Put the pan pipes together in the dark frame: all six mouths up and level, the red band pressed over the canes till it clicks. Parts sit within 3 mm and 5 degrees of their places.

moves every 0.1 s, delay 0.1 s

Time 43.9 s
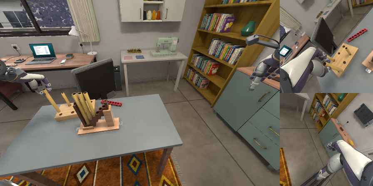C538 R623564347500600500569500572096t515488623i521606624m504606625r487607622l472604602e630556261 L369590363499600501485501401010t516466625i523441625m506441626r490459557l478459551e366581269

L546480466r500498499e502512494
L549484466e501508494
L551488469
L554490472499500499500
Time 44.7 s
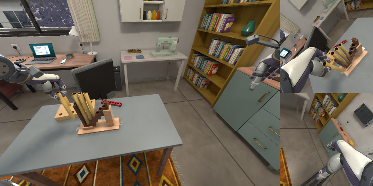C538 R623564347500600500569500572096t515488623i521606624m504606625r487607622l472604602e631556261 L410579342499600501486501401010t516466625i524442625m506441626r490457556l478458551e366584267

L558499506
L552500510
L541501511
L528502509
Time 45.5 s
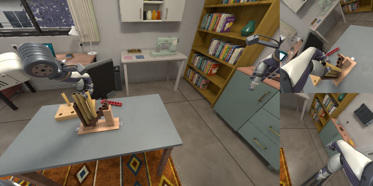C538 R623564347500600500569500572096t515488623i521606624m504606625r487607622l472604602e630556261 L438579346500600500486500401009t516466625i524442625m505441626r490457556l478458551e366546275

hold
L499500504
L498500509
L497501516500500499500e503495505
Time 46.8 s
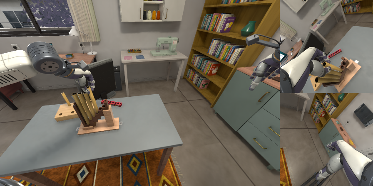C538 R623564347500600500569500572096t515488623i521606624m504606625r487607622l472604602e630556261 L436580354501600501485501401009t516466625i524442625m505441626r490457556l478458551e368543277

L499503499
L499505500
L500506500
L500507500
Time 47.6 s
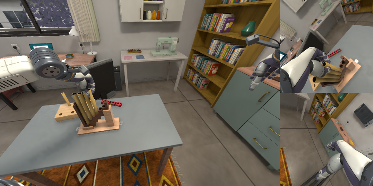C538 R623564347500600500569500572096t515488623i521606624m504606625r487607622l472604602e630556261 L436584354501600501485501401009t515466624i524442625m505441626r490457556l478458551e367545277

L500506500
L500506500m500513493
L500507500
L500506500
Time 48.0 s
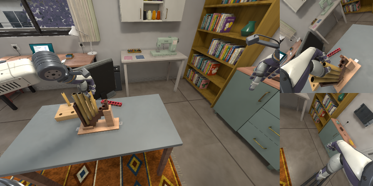C538 R623564347500600500569500572096t515488623i521606624m504606625r487607622l472604602e630556261 L436586354501600501485501401009t515466625i524442625m505441625r490457556l478458551e367546277

L500504500
hold
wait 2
Lt499491498i499503499m500506497
Lt500499500i500501500m500501500
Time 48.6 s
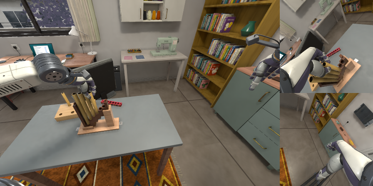C538 R623564347500600500569500572096t515488623i521606624m504606625r487607622l472604602e630556261 L436588354501600501485501401009t515466625i524443625m505441625r490457556l478458551e367547277

Lt500502500i500498500m500498500
Lt500504500i500496500m500496500
L500500500t500510499i500489500m500489499r500501502l500501501
Lt500510499i500487500m500488499r500504504l501503503
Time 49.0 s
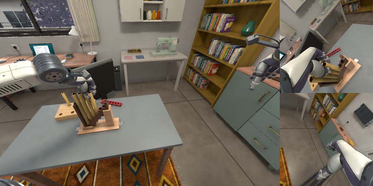C538 R623564347500600500569500572096t515488623i521606624m504606625r487607622l472604602e630556261 L436588354501600501485501401017t515470625i524439625m505438625r490457556l478458551e367547277

Lt500507500i500492501m501492500r500501505l500501504
Lt500502500i500497500m501498500r500501503l500501503
Lr500499504l501501505
hold
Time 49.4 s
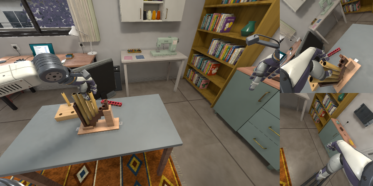C538 R623564347500600500569500572096t515488623i521606624m504606625r487607622l472604602e630556261 L436588354501600501485501401035t515479624i524429626m506428625r490459561l478460554e367547277

Lr500499503l501500504
Lr500500502
L500497500
L500491500r500501501
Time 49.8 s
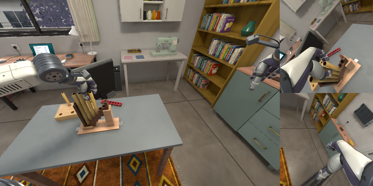C538 R623564347500600500569500572096t515488623i521606624m504606625r487607622l472604602e630556261 L436588354501600501485501401034t515478624i524429625m506428625r490458564l479461559e367547277

L499480501
L497468502r500501501
L486464507500499500500
L470468515500498500500
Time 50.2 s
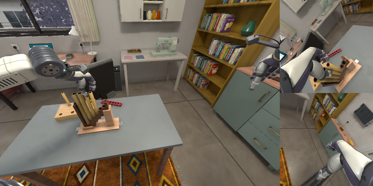C538 R623564347500600500569500572096t515488623i521606624m504606625r487607622l472604602e630556261 L435581354501600501485501401034t515478624i524429625m506429625r490459566l479461560e367544276

L457482521499497500500
L450496526499497500500
L449509526500497500500
L450517526500497500500
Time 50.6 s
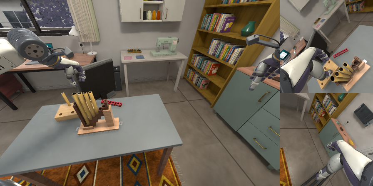C538 R623564347500600500569500572096t515488623i521606624m504606625r487607622l472604602e630556261 L421572362501600500489500401034t515478624i524429625m506429625r490460566l479461560e366546275

L453522525500497500500
L455526525500497501500
L456528525500497501500
L457530524500497501500
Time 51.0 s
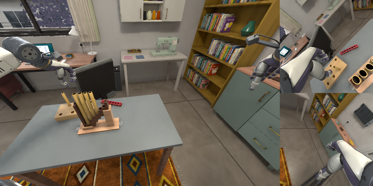C538 R623564347500600500569500572096t515488623i521606624m504606625r487607622l472604602e630556261 L401580372501600500493500400034t515478624i524429625m506429625r490460566l479461560e365552274

L457531524501497501500
L457531524501497501500e504494510
L457530525500497500500e507489514
L458530525500497500500
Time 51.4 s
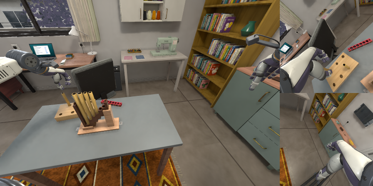C538 R623564347500600500569500572096t515488623i521606624m504606625r487607622l472604602e630556261 L384592382501600500497500400034t515478624i524429625m506429625r490460566l479461560e366550277

L460530524501497500500
L464530521501497501500
L473526516
L483519510500498501500
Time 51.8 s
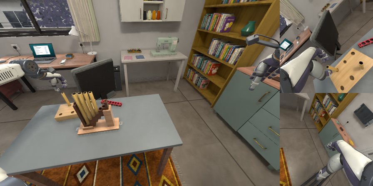C538 R623564347500600500569500572096t515488623i521606624m504606625r487607622l472604602e630556261 L366606391501600500501500400034t515478624i524429625m506429625r490460566l479461560e372546287

L492511505
L497504502
hold
hold
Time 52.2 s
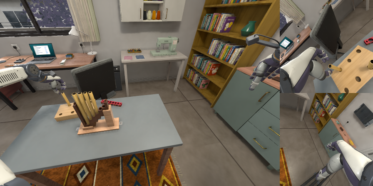C538 R623564347500600500569500572096t515488623i521606624m504606625r487607622l472604602e630556261 L363610393500600500502500400034t515478624i524429625m506429625r490460566l479461560e373546290

hold
L501504500t500495500i500504500m500504500
L501509500
L501518499t500495500i500504500m500504500
L500523500t500496500i500504500m500504500
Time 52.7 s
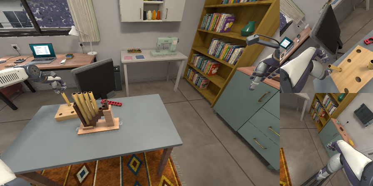C538 R623564347500600500569500572096t515488623i521606624m504606625r487607622l472604602e630556261 L363611394500600500502500400028t515474624i524432625m506432625r490460566l479461560e373547290

L500521500t500496500i500504500m500504500
L500514500t500496500i500504500m500504500
L500507500t500496500i500504500m500504500
Lt500496500i500504500m500504500
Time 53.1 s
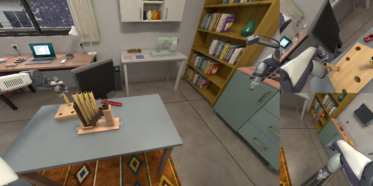C538 R623564347500600500569500572096t515488623i521606624m504606625r487607622l472604602e630556260 L363619393500600500502500400018t515470624i524437625m506436625r490460566l479461560e374549291

Lt500496500i500504500m500504500
Lt500498500i500504500m500505500
Lt500501500i500505500m500499500
Lt500496499i499501500m500501499
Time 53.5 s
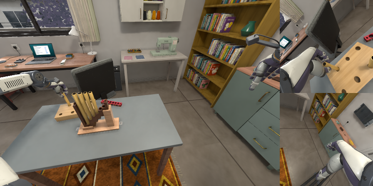C538 R623564347500600500569500572096t515488623i521606624m504606625r487607622l472604602e630556261 L363620393500600500502500400012t515467625i524441625m506440626r490460566l479461560e374549291

Lt501488497i499502499m500504498r500500498l500500498
Lt501485495i499503498m500506497r500500497
Lt501487496i499505498m500506498r500500497l501500497
Li499506498m500507498r500500497
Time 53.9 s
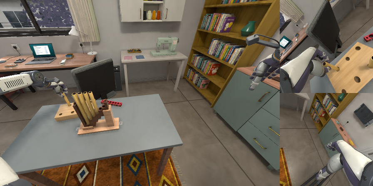C538 R623564347500600500569500572096t515488623i521606624m504606625r487607622l472604602e630556261 L363620393500600500502500400010t515465624i524441625m506440625r490460564l479461558e374549291

Lr500500497l501500497
L500497500r500500497
L500491500
L501483500m499507497r500500497l500500498
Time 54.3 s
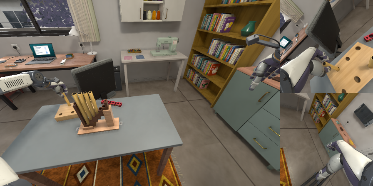C538 R623564347500600500569500572096t515488623i521606624m504606625r487607622l472604602e630556261 L363619393500600500502500400009t515465624i524442625m507440626r491460560l479461555e374548291

L501474499
L504466497
L509459494500501499500t501488496m500508497r499499498l500499498
L519456490500503499500
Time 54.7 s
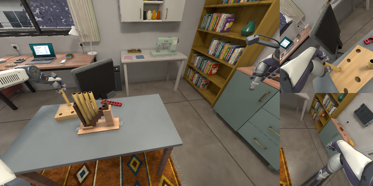C538 R623564347500600500569500572096t515488623i521606624m504606625r487607622l472604602e630556261 L364610393500600500502500400009t515465624i524442625m506440625r491460558l479461553e373546289

L530457486500504500500
L540461482t501487496r500498499l500499499
L547466481500503500500t501485495i498507498m499509496
L551473480499504500500t501484494i498507497m499510495l500499500
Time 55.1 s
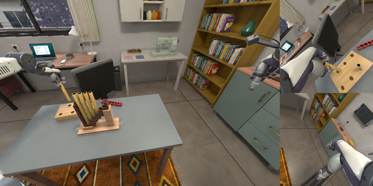C538 R623564347500600500569500572096t515488623i521606624m504606625r487607622l472604602e630556261 L375593388500600501498501400009t515465624i524442625m506440626r490459556l479459551e369544282

L552479480499504500500r500499500l500499500
L553484480499503500500m500509496
L555487479500503499500e499499497
L556490479500504499500e501495500
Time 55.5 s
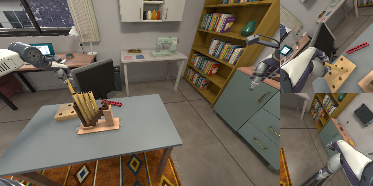C538 R623564347500600500569500572096t515488623i521606624m504606625r487607622l472604602e630556261 L398583379500600500493500400008t515465624i524442625m506441625r490457556l478458551e368544277

L556492479499504499500e503490502
L556493479499504500500
L557495479499503500500
L554495480500503499500
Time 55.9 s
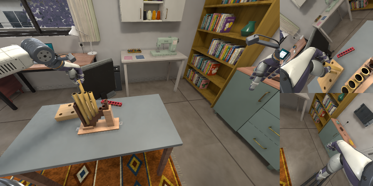C538 R623564347500600500569500572096t515488623i521606624m504606625r487607622l472604602e631556261 L417580372500600500489500401008t515465624i524442625m506440625r490457556l478458551e369540278

L549496483500503499500
L539498487
L526500493
L515500496
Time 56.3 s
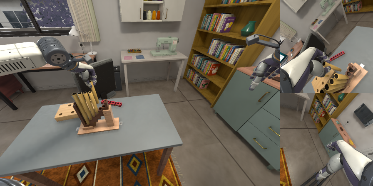C538 R623564347500600500569500572096t515488623i521606624m504606625r487607622l472604602e630556261 L437579365500600500485500401008t515465624i524442625m506440625r490457556l478458551e374530282

L506500499500501500500
hold
hold
hold
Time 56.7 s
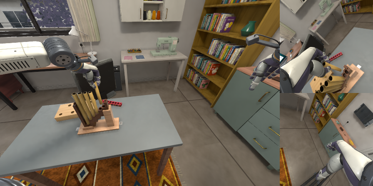C538 R623564347500600500569500572096t515488623i521606624m504606625r487607622l472604602e630556261 L441579364500600500485500401008t515465624i524442625m506440625r490457556l478458551e376528283

L500500496
L501501491501500500500
L503502483502500501500
L503502479503500502500
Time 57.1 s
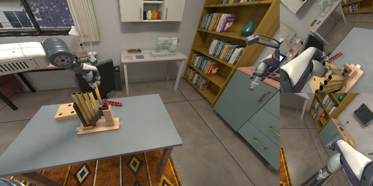C538 R623564347500600500569500572096t515488623i521606624m504606625r487607622l472604602e630556260 L441579362500600500485500401008t515465624i524442625m506440625r490457556l478458551e375529282

L503502480503500502500
L502502486t500484495i499506498m500510496
L502501493
hold
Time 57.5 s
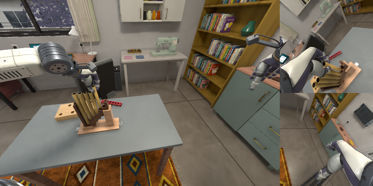C538 R623564347500600500569500572096t515488623i521606624m504606625r487607622l472604602e630556261 L442580355498600504485504401009t515465624i524442625m506440625r490457556l478458551e372532279

hold
hold
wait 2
L498501501
L497503501
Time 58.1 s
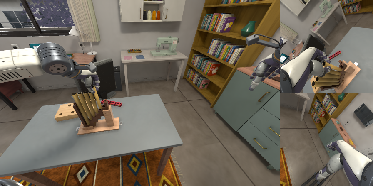C538 R623564347500600500569500572096t515488623i521606624m504606625r487607622l472604602e630556261 L442580355498600504484504401009t515465624i524442625m507440626r490457556l478458551e372532279

L498505500
L500505500
L500506500
L500506500500500501500
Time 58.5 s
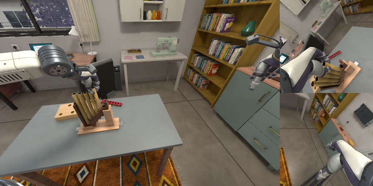C538 R623564347500600500569500572096t515488623i521606624m504606625r487607622l472604602e630556261 L442582355498600504484504401009t515465624i524442625m507440626r490457556l478458551e371533279

L500507500
L500506500
L500506500
L500506500m499511494
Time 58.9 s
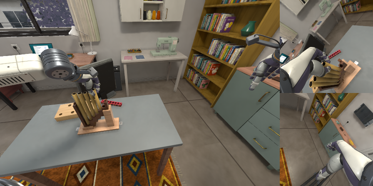C538 R623564347500600500569500572096t515488623i521606624m504606625r487607622l472604602e630556261 L441585355497600504484503401009t515465624i524442625m507440626r490457556l478458551e371534279

L500506500
L500506500
L500506500
L500506500
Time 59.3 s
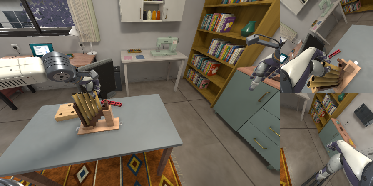C538 R623564347500600500569500572096t515488623i521606624m504606625r487607622l472604602e630556261 L441587355497600504484503401008t515465624i524442625m506441625r490457556l478458551e371534279

hold
hold
Lt500485495m500510496
Lt500493498i499503499m500505498
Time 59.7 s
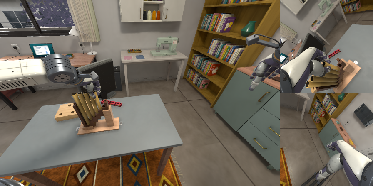C538 R623564347500600500569500572096t515488623i521606624m504606625r487607622l472604602e630556261 L441588355497600504484503401008t515465624i524442625m506441625r490457556l478458551e371535280

Lt500501500i500499500m499500500
Lt500502500i500498500m500498500
Lt500504500i500496500m500496500
Lt500511500i500488500m500488500r500501502l500501502
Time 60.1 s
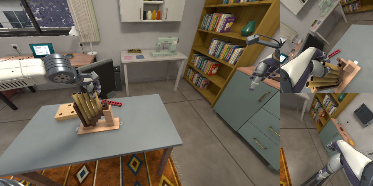C538 R623564347500600500569500572096t515488623i521606624m504606625r487607622l472604602e630556261 L441588355497600504484503401013t515467624i524441625m506439625r490457556l478458551e371535280

Lt500511500m500489500r500501504
Lt500507500m500494500r500503505l501502505
Lr500501506l500501503
Ll501502503
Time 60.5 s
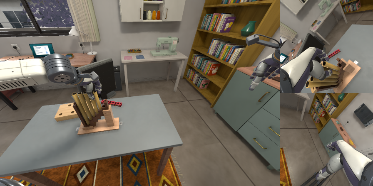C538 R623564347500600500569500572096t515488623i521606624m504606625r487607622l472604602e630556261 L441588355497600504484503401034t515478624i524429625m506428625r490460561l478460555e371535280

Lr500499503l501501503
Lr500500502
Lr500500502
L500496500l500500502
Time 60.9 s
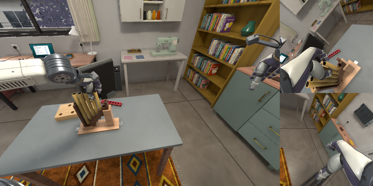C538 R623564347500600500569500572096t515488623i521606624m504606625r487607622l472604602e630556261 L441588355497600504484503401034t515478625i524429625m506428625r490459565l479461558e371535280

L500490500
L499479501500501500500e498499497
L497467502500503500500
L485465509500507499500
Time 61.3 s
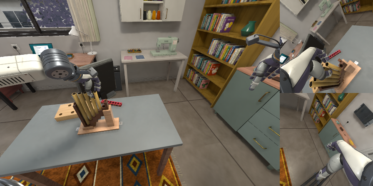C538 R623564347500600500569500572096t515488623i521606624m504606625r487607622l472604602e630556261 L441583355497600504483503401034t515478625i524429625m506428625r490459566l479461560e371534279

L470473518499513500500
L458492525499517500500
L454510528499518500500
L456527527499518499500
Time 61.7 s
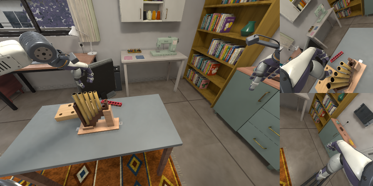C538 R623564347500600500569500572096t515488623i521606624m504606625r487607622l472604602e630556261 L429575362498600503466503406034t515478625i524429625m506428625r490459566l479461560e368539277

L461535524499518500500
L464541521499518500500
L467543519500518501500
L467546518500518500500
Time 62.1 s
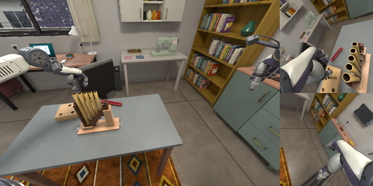C538 R623564347500600500569500572096t515488623i521606624m504606625r487607622l472604602e630556261 L412591372500600501442501419034t515478625i524429625m506428625r490459566l479461560e367548277

L468546518500518500500
L470543517499517500500
L474539516500516501500
L481531512500513500500
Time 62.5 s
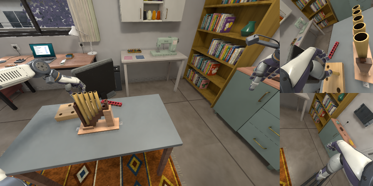C538 R623564347500600500569500572096t515488623i521606624m504606625r487607622l472604602e631556261 L401606378501600500427500432034t515478625i524429625m506428625r490459566l479461560e370547283

L488522508500509500500
L494511504
hold
L500500500
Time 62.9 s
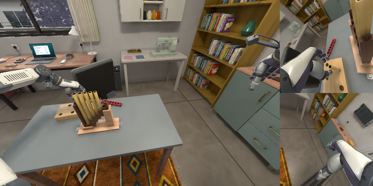C538 R623564347500600500569500572096t515488623i521606624m504606625r487607622l472604602e631556260 L397614381501600500420500440034t515478625i524429625m506428625r490459566l479461560e374547291

hold
hold
L499505500t500494500i500504501m501505500
L499510499
L499517499t500495500i500505500m500505500
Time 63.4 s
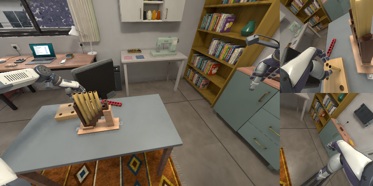C538 R623564347500600500569500572096t515488623i521606624m504606625r487607622l472604602e630556261 L397615381500600500420500440032t515477625i524430625m506430625r490459566l479461560e374547291

L499522500t500495500i500507500m500505500
L499520500t500496500i500506500m500505500
L500515500t500496500i500506500m500505500
L501507500t500495500i500507500m500506500
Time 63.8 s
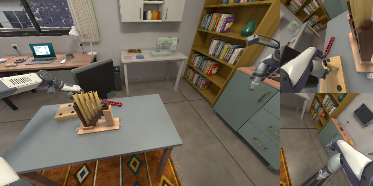C538 R623564347500600500569500572096t515488623i521606624m504606625r487607622l472604602e630556261 L396622381500600500420500440018t515470625i524438626m507437625r490459566l479461560e374549292

Lt500495500i500506500m500506500
Lt500497500i499507500m500506500
Lt500495499i499503499m500502499
Lt501488496i498505497m499504497r500500498l500499498
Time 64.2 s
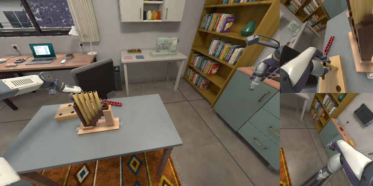C538 R623564347500600500569500572096t515488623i521606624m504606625r487607622l472604602e630556261 L396624381500600500420500440010t515468625i524444627m507442626r490459566l479461560e374549293

Lt502481493i498507496m499506496r500500497l501500497
Lt502481493i498508497m499508496l501500497
Lt502483494i498509497r500500497l501500497
Lt501484494r500500497
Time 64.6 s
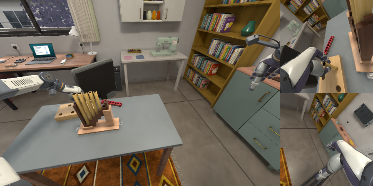C538 R623564347500600500569500572096t515488623i521606624m504606625r487607622l472604602e630556261 L396624381500600500420500440007t515465624i524443626m506441625r490459563l479461557e374550293

Ll500500498
Lt500489496i499507497m500506497r500500497l500500498
L499497500l500500498
L499491500i499506498r500499497l500499498
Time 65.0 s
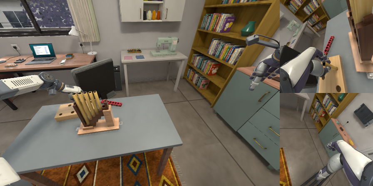C538 R623564347500600500569500572096t515488623i521606624m504606625r487607622l472604602e630556261 L396624381500600500420500440007t515465624i524444625m505442625r491460560l479461554e374549292

L500483500
L501475499500501500500
L504467498500498500500r499499498l500499499
L509461497500492500500
